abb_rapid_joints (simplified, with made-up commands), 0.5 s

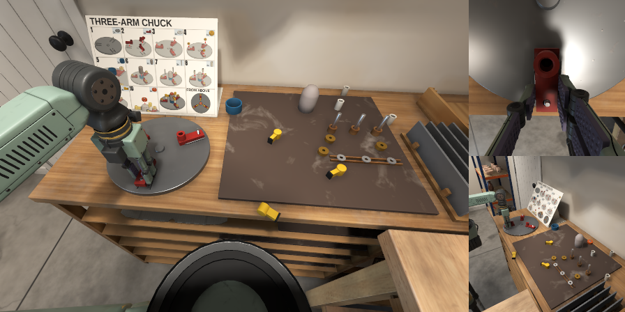R joints -99 101 75 125 73 96 -21, 537 214 911, 0 1 -100, -13 -99 -1, 27. Torso joints 613. Camera 231 -5 1337, 63 -4 -78, -6 -100 0
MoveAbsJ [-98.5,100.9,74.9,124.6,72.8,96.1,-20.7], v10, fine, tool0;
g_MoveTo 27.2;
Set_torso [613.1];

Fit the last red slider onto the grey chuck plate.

MoveAbsJ [-98.8,99.9,76.3,125.5,74.2,95.1,-20.8], v30, fine, tool0;
g_MoveTo 37.3;
